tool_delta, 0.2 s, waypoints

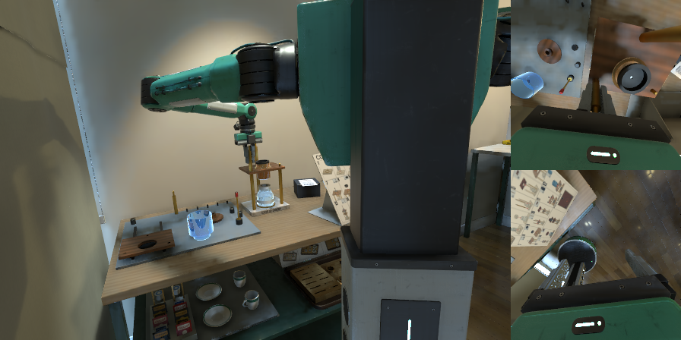R 691 -10 961, 0 100 0, 99 0 -16, 110. L -39 211 1132, 0 100 1, 93 0 38, 15. Base. Camera 461, -2 22 98, 100 7 0

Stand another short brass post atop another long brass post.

R500500500 L500500501500500500513
